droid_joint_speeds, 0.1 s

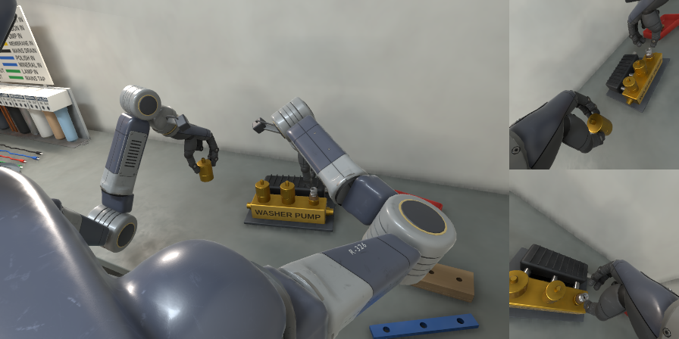R joints 13 80 -72 70 45 -80 52, 640 -37 136, 0 0 -100, 100 0 0, 27, tips 15 26 125, 24 68 126, 7 68 126, -10 41 66, -22 39 59. L joints 25 51 -21 102 27 -110 4, 531 224 177, 0 0 -100, -99 17 0, 30, tips 15 -24 124, 24 -70 126, 6 -69 125, -10 -43 56, -22 -42 51. Torso joints 588. Base. Camera -1 -334 594, 69 51 -51, 54 -84 -11

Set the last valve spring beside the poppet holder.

[0.00, 0.00, 0.00, 0.00, 0.00, 0.00, 0.00, 0.71, 0.000, 0.000, 0.000, 0.000, 0.000, 0.000, 0.000, 0.000, 0.000, 0.000, 0.000, 0.000, 0.000, 0.000, 0.000, 0.00, 0.00, 0.00, 0.00, 0.00, 0.00, 0.00, 0.84, 0.000, 0.017, 0.001, 0.000, 0.000, 0.000, 0.000, 0.000, 0.000, 0.000, 0.000, 0.000, 0.000, 0.000, 0.000, 0.000, 0.000, 0.000, 0.00]
